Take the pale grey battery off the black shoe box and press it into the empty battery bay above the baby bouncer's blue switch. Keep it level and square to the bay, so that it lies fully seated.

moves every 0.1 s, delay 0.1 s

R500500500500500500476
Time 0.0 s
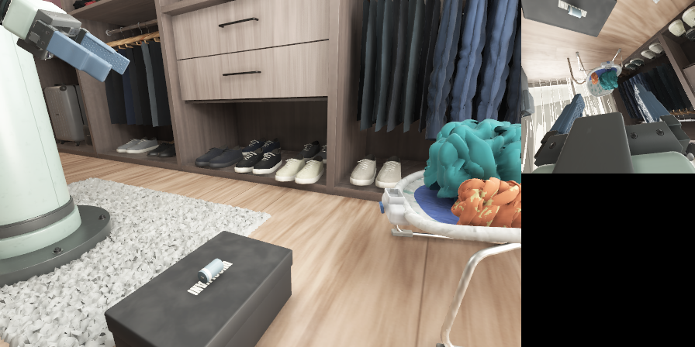C517 R441493372576562522485485598094e385443376

R501501500499499500500
R502503500499498500500
R504507500497495501500
R507511500496492501500
R510515500494489501500
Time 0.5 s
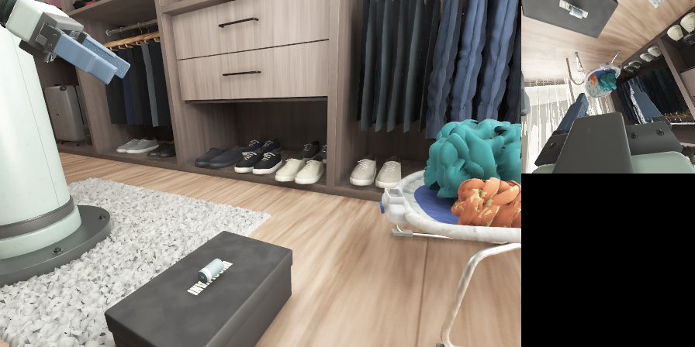C517 R443495372574563523480488597074e386444375

R511518500492485502500
R513522500490481502500
R516526499489478502500
R517529499488475502500
R517529500488474503500
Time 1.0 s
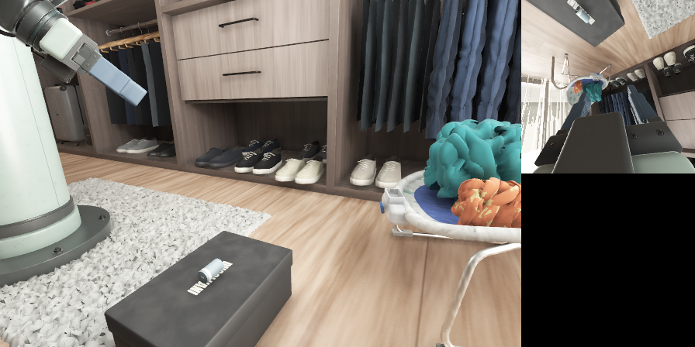C517 R449506372563570534451501587070e398451368

R516530499489472502500
R516530499489472502500
R515531498490472502500
R514530499491472502500
R514530499492471502500
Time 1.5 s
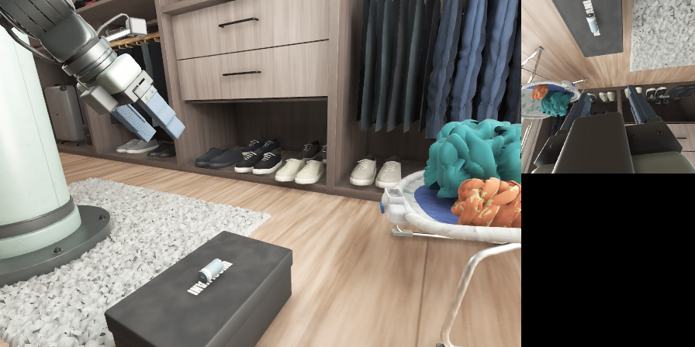C517 R458522371539580545415513551070e418461360

R514531499492471502500
R513531498493472501500
R513531497494471502500
R512531498494471502500
R512532497495471502500
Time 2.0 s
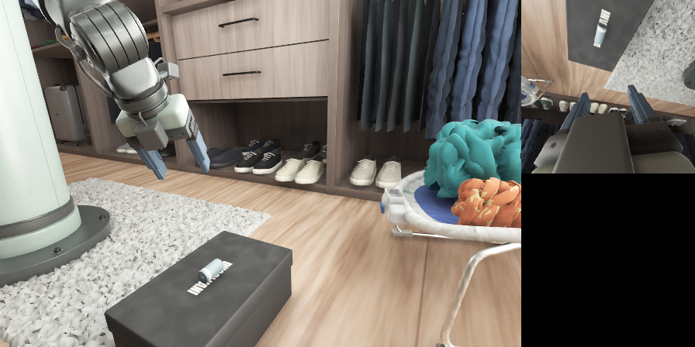C517 R465538370511587548401513500070e439473356

R510532498496472503500
R510532497497471503500
R509531497498472503500
R508531496498472504500
R506530497498474505500
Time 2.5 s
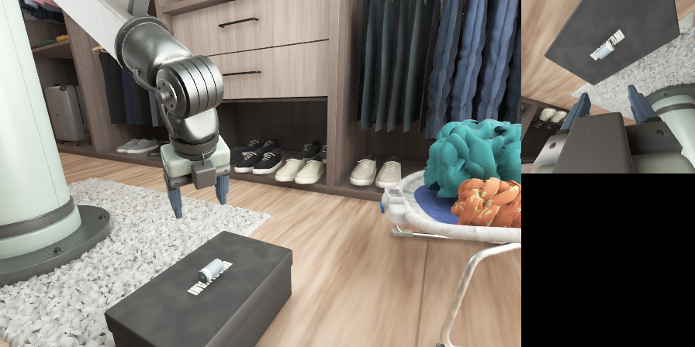C517 R469554369484589542413507451070e460487356

R504528498499475505500
R503524498500479504500
R502521498500481503500
R501517498500485503500
R500514499500489503500
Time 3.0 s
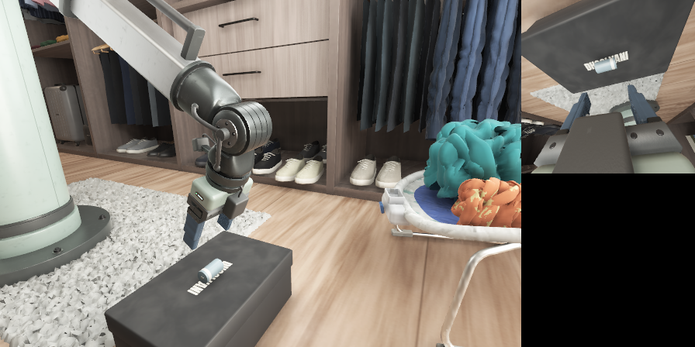C517 R471567367463588530439501421070e475501360

R500510499500493502500
R500507500501495501500
R499505500
R499504500
R500503500
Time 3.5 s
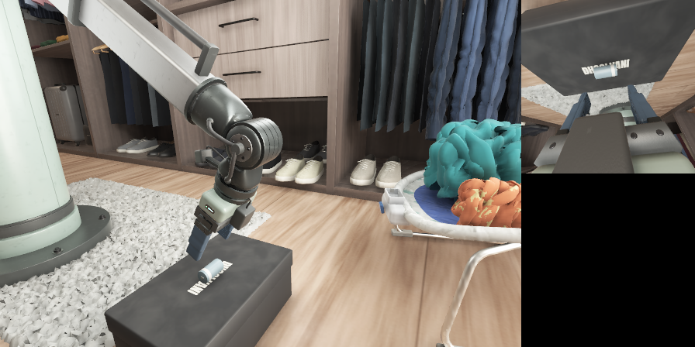C517 R471572367457586527448500415070e478507362

hold
hold
R500501500499500500496
R499506500499500499500
R499513500499500498500
R499521500499501497500
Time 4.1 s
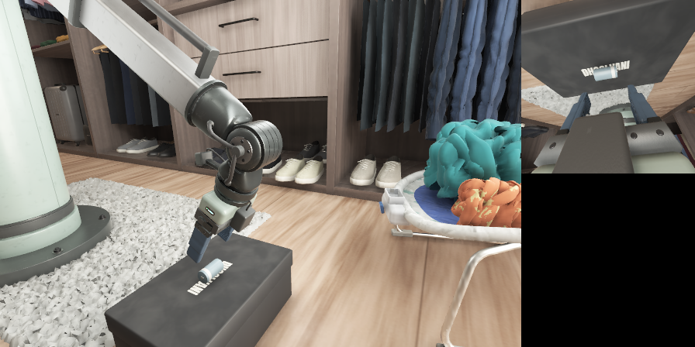C517 R471573367458587526448500415070e478508363

R500525500498501497500
R500522500498500497500
R500516500498500497500
R500510499
hold
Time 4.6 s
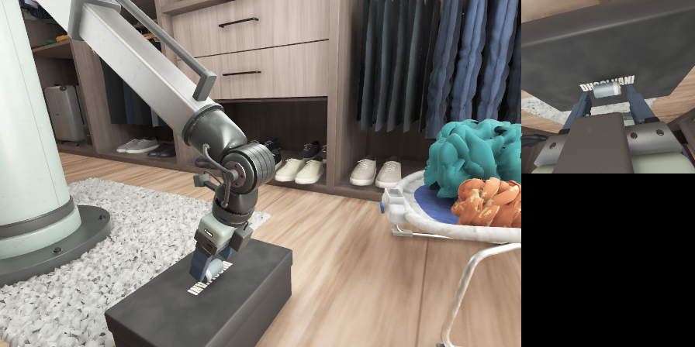C517 R471583367462590524447500415066e476516364

R501501500
R500500500500500500460
R500500500500500500460
R500500500500500500460
hold
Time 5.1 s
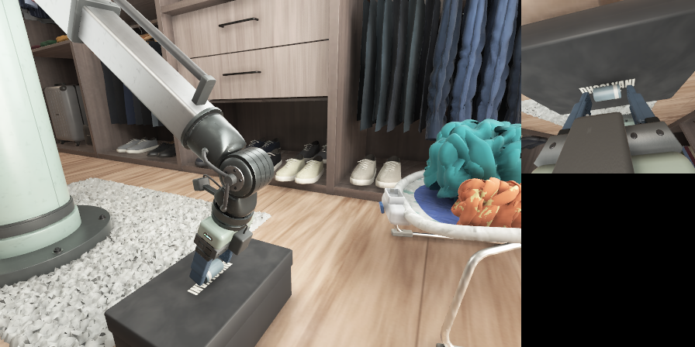C517 R471585367463590523447500415064e476517364

R500500500500500500460
R500500500500500500460
R500500500500500500490
R500500500500500500490
R500500500500500500490
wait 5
R502496501
R504492503501500501500
R512489508501500502500
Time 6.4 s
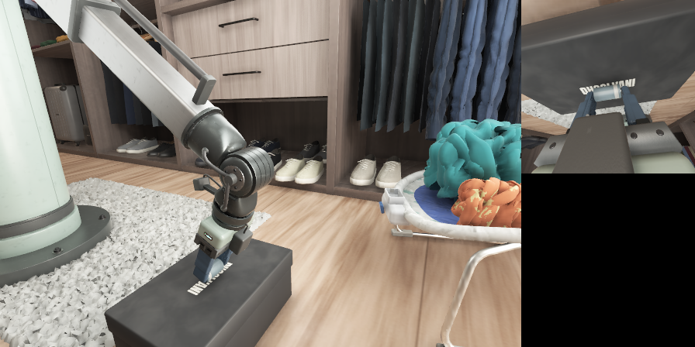C517 R471584367463590523447500415049e476517364

R520489513501500503500
R528491518502500503500
R533494521502500503500
R537497523502500503500
R536500522502500503500
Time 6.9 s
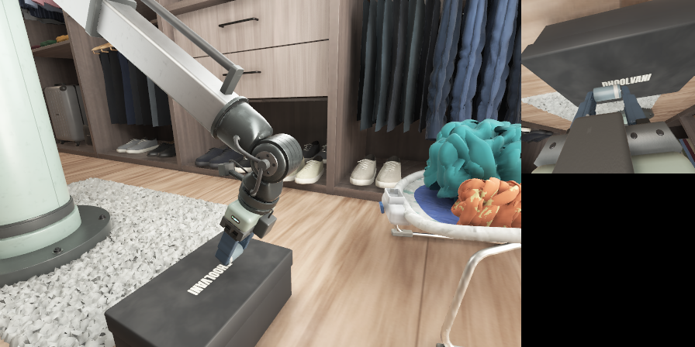C517 R483579374459587526447500415049e489514369

R534505521502500503500
R529509518
R521511514501500501500
R512511508
R504509503
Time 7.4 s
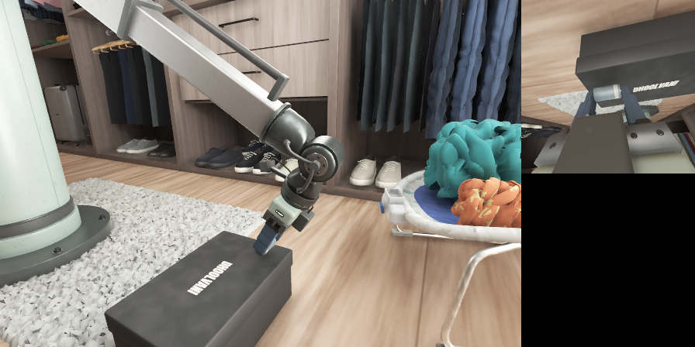C517 R499582383455585528447500415049e506519376

R501505501500500500517
hold
hold
hold
hold
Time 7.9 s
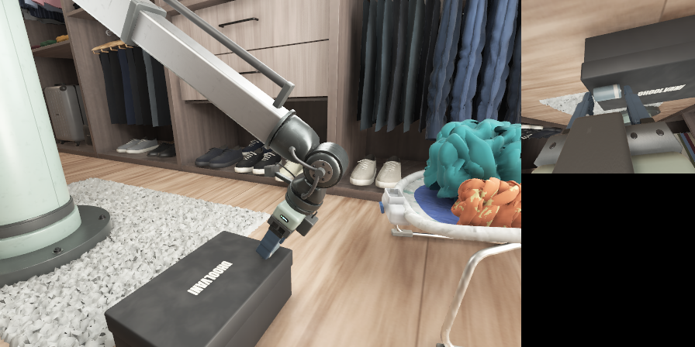C517 R500585384455585528447500415061e507521376

hold
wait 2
R500500500499500498500
R500500500498500495500
R500500500495500491500
R500500500492500487500
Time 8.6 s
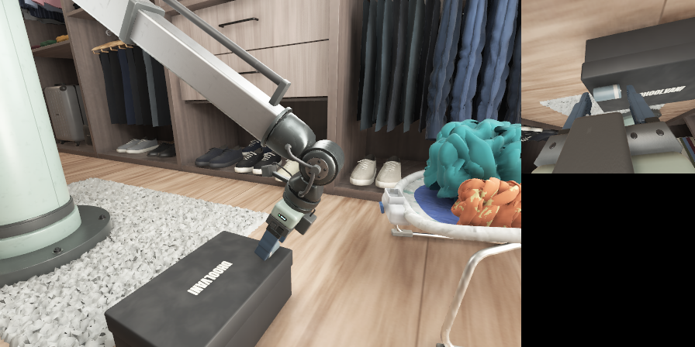C517 R500585384459587526447500415066e506520377

R500500500490500484500
R500500500490500482500
R500500500489500481500
R500499500489500481500
R501499500489500482500
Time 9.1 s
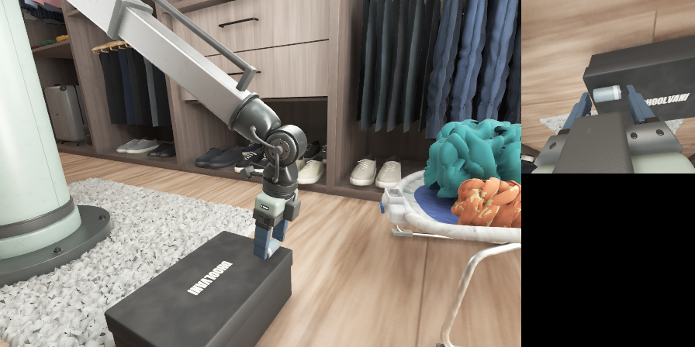C517 R500585384487599508447500415066e491513386

R500500500489500482500
R500500500490500483500
R500499500491500484500
R500499500493500488500
R500500500496500492500
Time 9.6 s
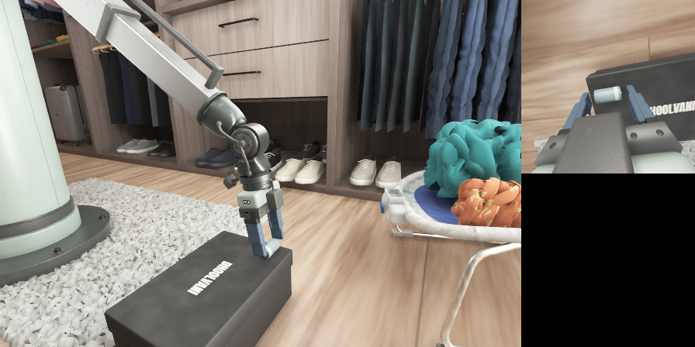C517 R500584384516598490447500415066e474512396

hold
R500500500499500499500
hold
hold
R500500500500500500460
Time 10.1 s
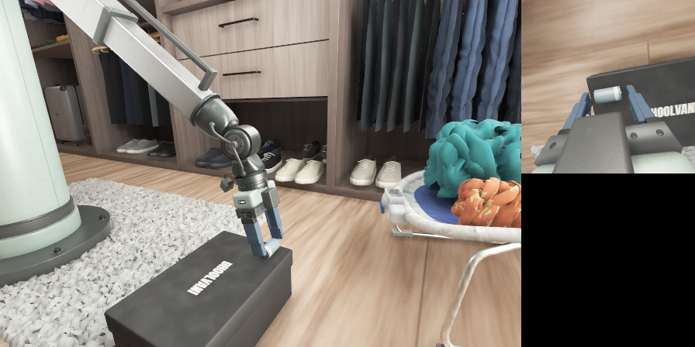C517 R500584384521597487447500415066e471512399

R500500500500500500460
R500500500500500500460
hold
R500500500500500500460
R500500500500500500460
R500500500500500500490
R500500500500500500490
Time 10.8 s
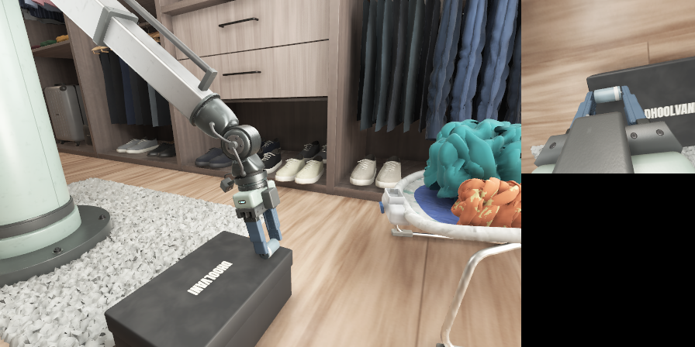C517 R500584384521597487447500415049e470512399

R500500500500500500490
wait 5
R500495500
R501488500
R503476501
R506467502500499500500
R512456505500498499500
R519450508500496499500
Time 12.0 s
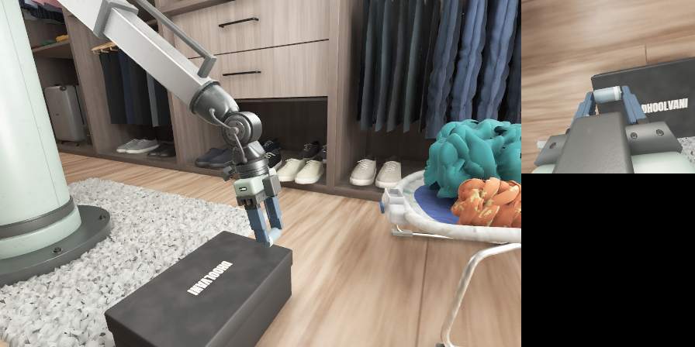C517 R501576385521597487447500415050e471504399

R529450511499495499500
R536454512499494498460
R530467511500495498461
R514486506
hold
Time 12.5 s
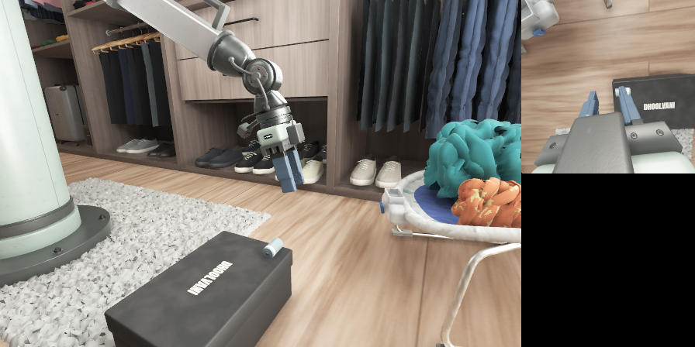C517 R515552390524596488455500411038e481483403

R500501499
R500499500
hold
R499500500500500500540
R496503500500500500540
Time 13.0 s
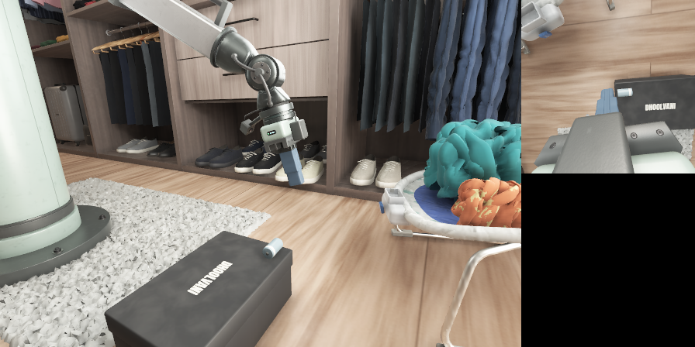C517 R516552390524596489455501411000e482483403

R490506499499501499540
R481512498499502499540
R472518497499503498540
R468525496498503498540
R468528496498502498540
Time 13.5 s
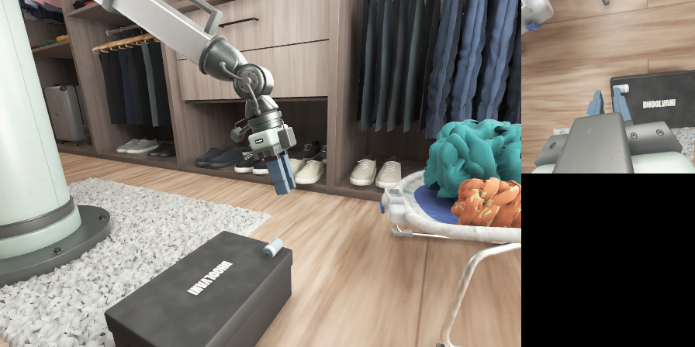C517 R509556389526596487453500412025e475487404

R475529496498502497536
R484525496499503497500
R493518497499502498500
R498512497499502499500
R500507498
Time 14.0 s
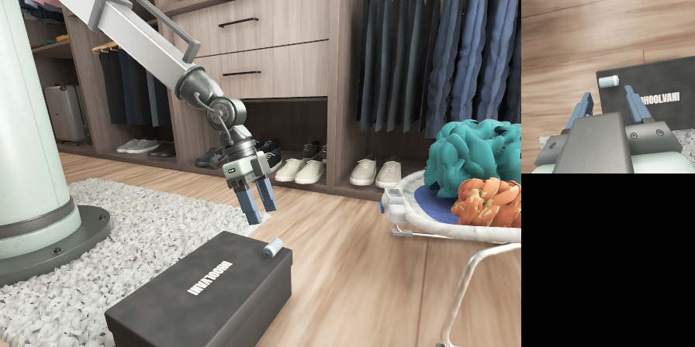C517 R498569388529594483449500414064e463499404

R501504499
hold
hold
hold
R502506499500500500495
R504514498
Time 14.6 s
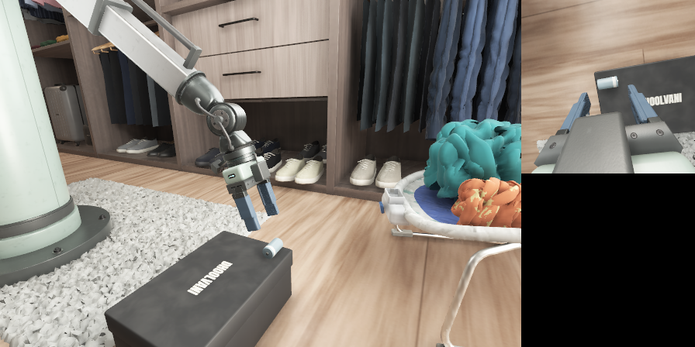C517 R498571387529594482448500414070e463501404

R507523496
R508526495501500501500
R508524496
R505518497
R503510499
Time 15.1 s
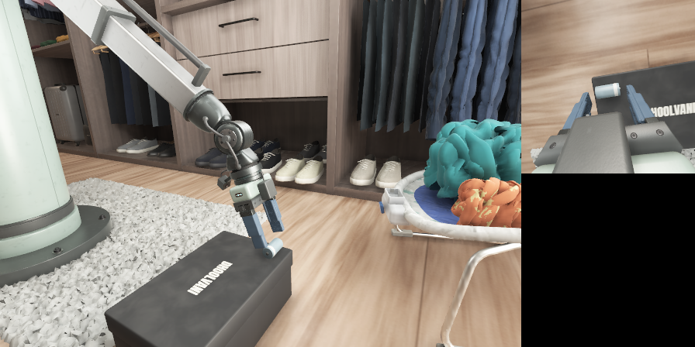C517 R501582385529594483448500414065e467511402

R501505499
hold
R500500500500500500460
R500500500500500500460
R500500500500500500460
hold
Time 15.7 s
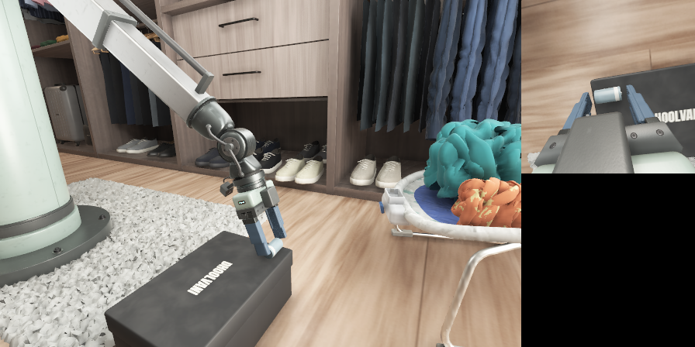C517 R502585385528594483448500414065e468514401

hold
R500500500500500500460
R500500500500500500460
R500500500500500500490
R500500500500500500490
R500500500500500500490
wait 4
R500494500
R501487501
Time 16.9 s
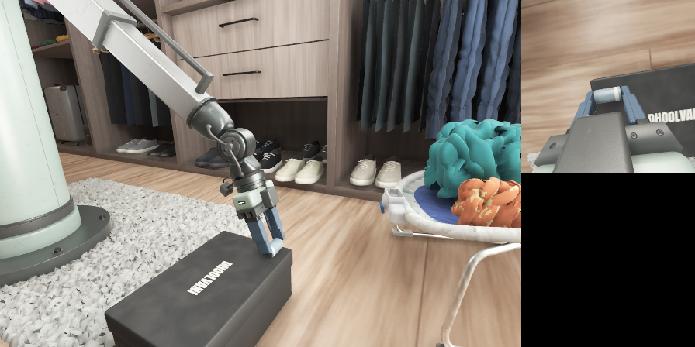C517 R502585385528594483448500414049e468514401

R502477501500499500500
R505468502
R512456504500498500500
R519450507500496500500
R526449510500495500500
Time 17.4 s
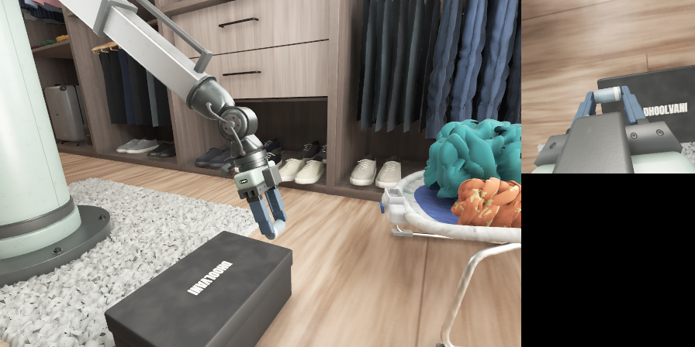C517 R504571386529594483450500414049e470501402

R534452513500494500500
R541456515500494500500
R545462515500493500500
R549467516500493500500
R551473517500494500500
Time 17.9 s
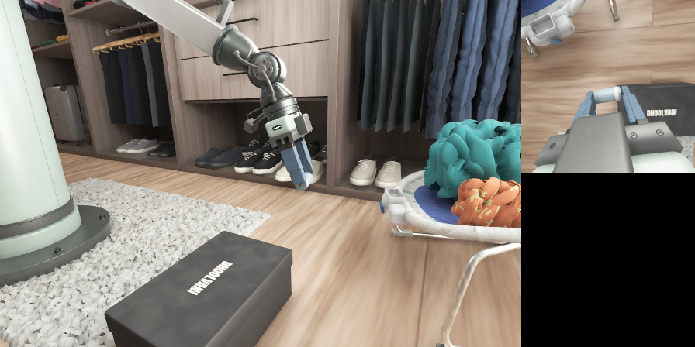C517 R522547392530594486459500409049e485480406

R554478516500494499500
R557483515500493499500
R559489514500493500500
R559494513500494500500
R554504510500495500500
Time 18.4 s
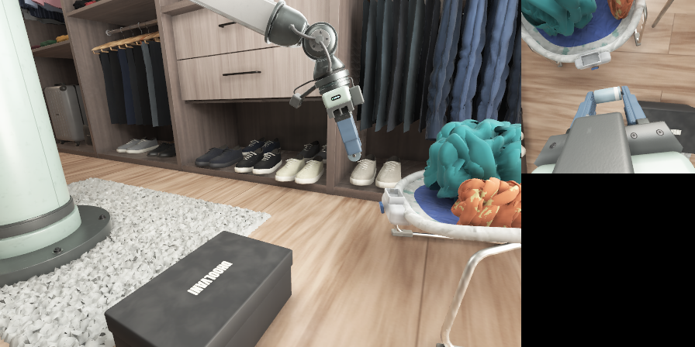C517 R551537399531594490470500405049e512471410

R549512506500496499500
R534520502
R519524500
R507521500
R502515500
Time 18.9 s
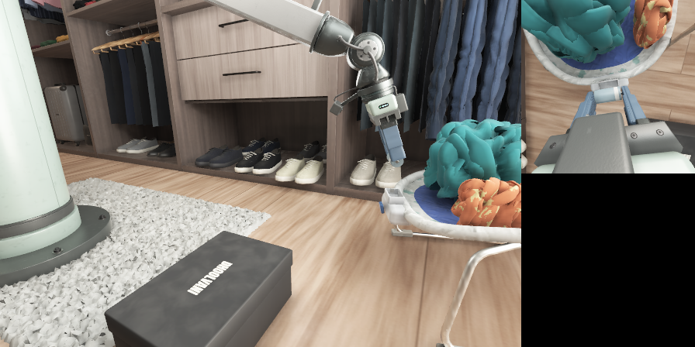C517 R572543401532594492476500403049e532478411

R499507500
R499504500
hold
R500501500
hold
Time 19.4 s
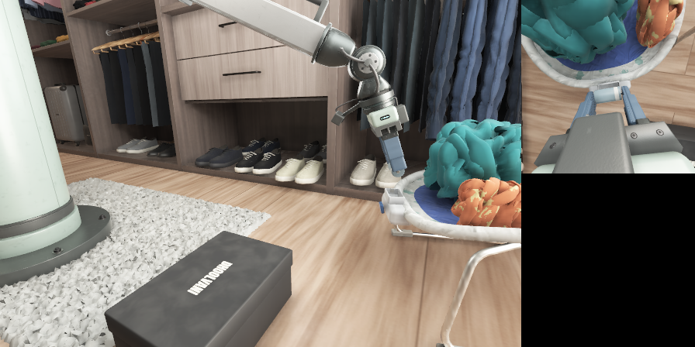C517 R573548401532594492476500403049e532482411

hold
R501504500
R501510500
R501516500
R501518500
R501517500
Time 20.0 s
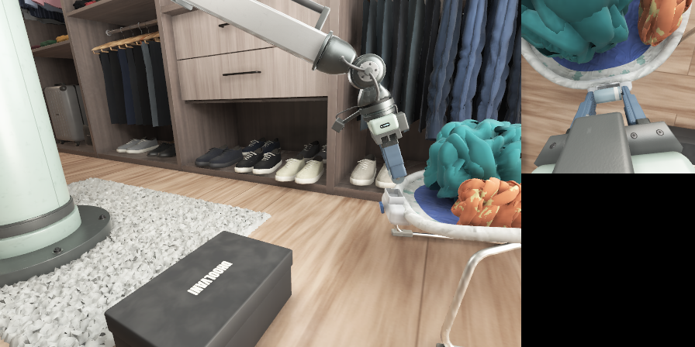C517 R573553401532594492476500403049e533486411

R501513500
R500508500
R500504500
hold
hold
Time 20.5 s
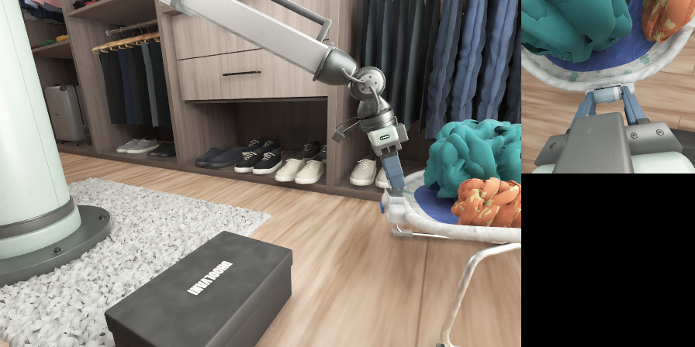C517 R573558401532594492476500403049e533491411

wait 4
R500501500
R499502500
R499503500
R499503500
R500503500
R500504500
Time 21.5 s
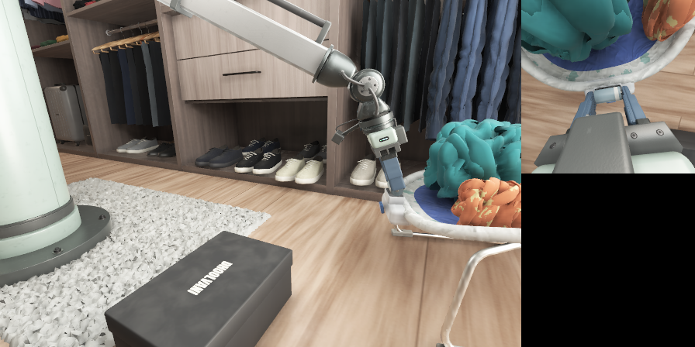C517 R573559401532594492476500403049e533493411

R500505500
R500506500
R500505500
R500504500
R500504500
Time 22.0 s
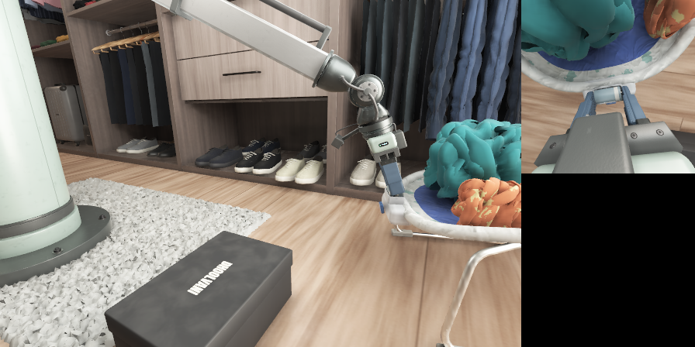C517 R573562401532594492476500403049e533495411

R500503500
R500504500
R500500500
hold
hold
hold
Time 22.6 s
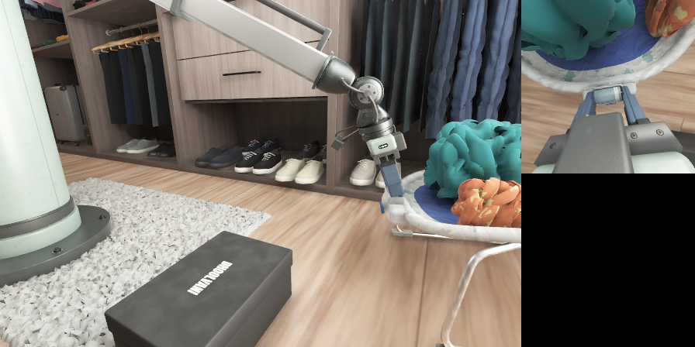C517 R573562401532594492476500403049e533496411

hold
hold
R500500500500500500513
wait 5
R500499500
R500496500
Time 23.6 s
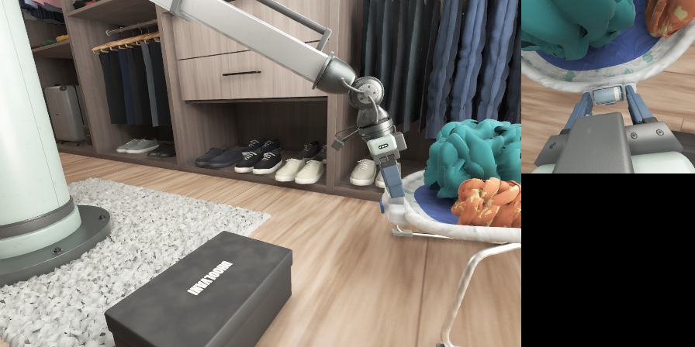C517 R573562401532594492476500403062e533496411

R500491500500499500532
R498483501
R496475501
R493468502
R491463502
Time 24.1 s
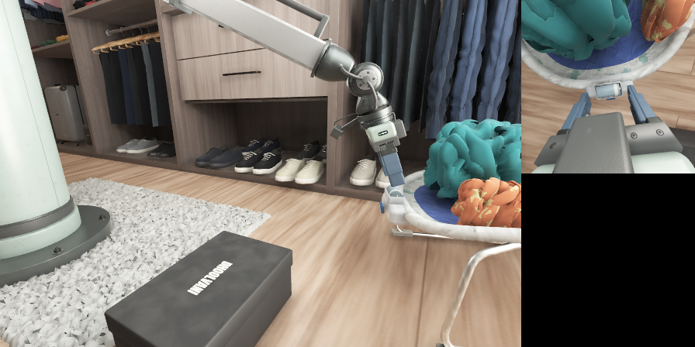C517 R572554402532594492476500403072e532489411

R490463502
R490466502
R492476502
R494483501
R497491501
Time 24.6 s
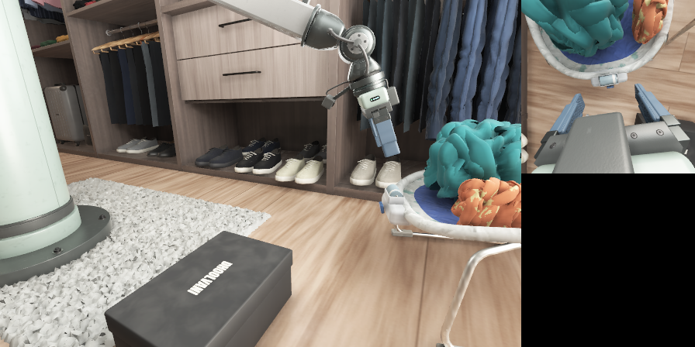C517 R567538403532594492476500403094e527473412

R499496500
hold
hold
hold
hold
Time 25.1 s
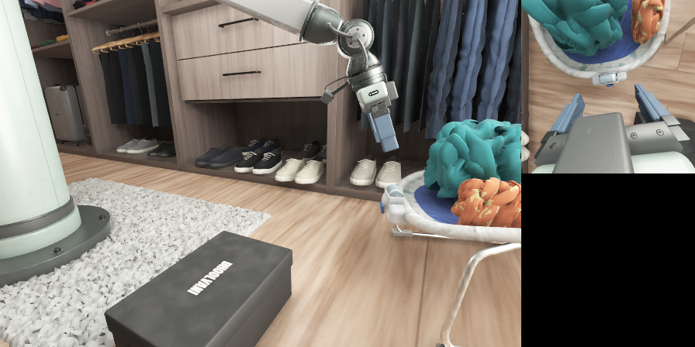C517 R567536403532594492476500403094e526471412

hold
hold
hold
hold
hold
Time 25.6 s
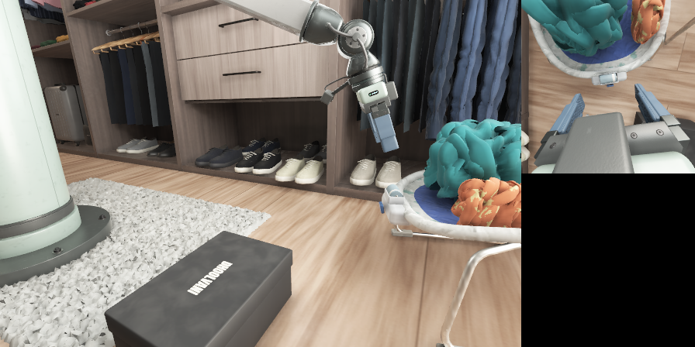C517 R567536403532594492476500403094e526471412

done
